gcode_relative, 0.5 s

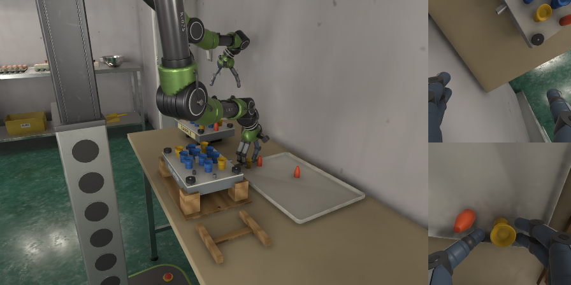R 465 -35 33, -7 -2 -100, -96 -26 7, 40, tips 0 -29 146, 12 28 147, -12 28 146. L 648 450 240, 0 0 -100, -77 64 1, 126, tips 0 75 145, 12 -74 147, -12 -74 147. Base. Camera -156 -851 535, 45 80 -38, 87 -49 1

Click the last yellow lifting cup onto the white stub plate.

T1 G91 G1 X-0.3 Y-0.1 Z-0.1 A0.0 B0.0 C0.0 S28.3
T1 M100 (thumb) 0.0 5.9 0.0
T1 M100 (index) 0.0 -5.8 0.0
T1 M100 (middle) 0.0 -4.8 0.0
